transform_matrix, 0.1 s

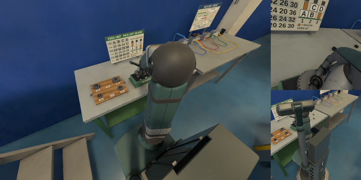R 510 -207 948, 30 22 -93, 58 -82 -1, 12, tips 17 28 107, 17 65 108, 6 45 63. Base. Camera 5 133 1462, 53 -33 -78, -53 -85 0
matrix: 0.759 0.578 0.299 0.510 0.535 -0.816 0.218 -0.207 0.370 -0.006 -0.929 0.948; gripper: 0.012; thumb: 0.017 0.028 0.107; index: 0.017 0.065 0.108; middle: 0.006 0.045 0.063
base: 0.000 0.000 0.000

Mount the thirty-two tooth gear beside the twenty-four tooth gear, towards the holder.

matrix: 0.759 0.578 0.300 0.510 0.535 -0.816 0.218 -0.207 0.371 -0.005 -0.929 0.944; gripper: 0.000; thumb: 0.019 0.045 0.099; index: 0.020 0.049 0.099; middle: 0.006 0.044 0.064
